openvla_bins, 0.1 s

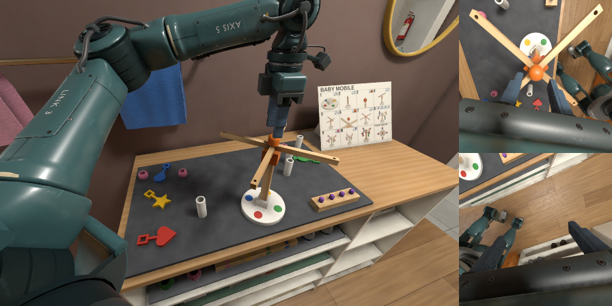R 403 26 190, -2 76 65, 99 -8 12, 110. L 104 -60 402, 0 81 58, 8 58 -81, 44. Base. Head 28 36. Camera 1325, 0 -81 -58

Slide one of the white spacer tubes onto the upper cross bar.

119 120 144 131 119 121 162 120 123 126 128 124 123 102 128 128 128 128 128
